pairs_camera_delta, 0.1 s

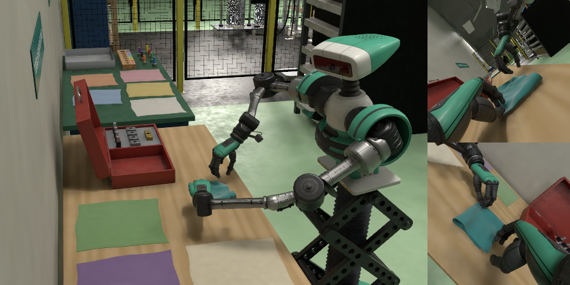R 35 117 1944, -8 92 39, -88 13 -47, 31, tips 15 24 124, 24 70 125, 6 70 125, -10 40 66, -22 39 59. L -36 201 1818, -7 50 86, 6 87 -50, 3, tips 15 -38 125, 23 -56 125, 6 -56 125, -10 -40 66, -21 -39 60. Base. Camera 951, 2 -91 -41

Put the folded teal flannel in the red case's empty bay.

R: position x=-19 y=-19 z=-9 rotation rx=-0.1 ry=+1.9 rz=+0.9 grip=+9 thumb thumb_x=+0 thumb_y=-5 thumb_z=+0 index index_x=+0 index_y=+4 index_z=+0 middle middle_x=+0 middle_y=+4 middle_z=+0 ring ring_x=+0 ring_y=+1 ring_z=-1 little little_x=+0 little_y=+0 little_z=-1 | L: position x=+0 y=+4 z=+1 rotation rx=-0.1 ry=+0.0 rz=-0.1 grip=+10 thumb thumb_x=-1 thumb_y=+10 thumb_z=+1 index index_x=+0 index_y=-1 index_z=+0 middle middle_x=+1 middle_y=+0 middle_z=+0 ring ring_x=+0 ring_y=+0 ring_z=+0 little little_x=+0 little_y=+0 little_z=+0 | base forward=+0 left=+0 turn_left=+0.0
